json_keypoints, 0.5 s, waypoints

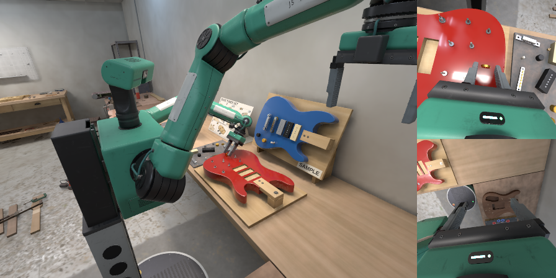R 387 -569 543, 0 0 -100, 0 -100 0, 110. L 558 132 88, -64 0 -77, 0 100 0, 39. Base. Camera -19 -737 655, 42 81 -41, 87 -49 -6
{"right": {"points": [387.3, -568.7, 662.8, 387.0, -503.6, 542.8, 387.0, -633.6, 542.7]}, "left": {"points": [634.7, 132.0, 180.4, 557.8, 161.6, 88.3, 557.6, 102.2, 88.5]}, "base": [0.0, 0.0, 0.000]}

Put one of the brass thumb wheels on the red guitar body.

{"right": {"points": [387.8, -569.0, 662.0, 387.6, -503.9, 542.0, 387.7, -633.9, 541.9]}, "left": {"points": [610.8, 130.9, 210.6, 555.1, 160.8, 104.4, 554.9, 101.5, 104.3]}, "base": [-0.1, 0.0, 0.000]}
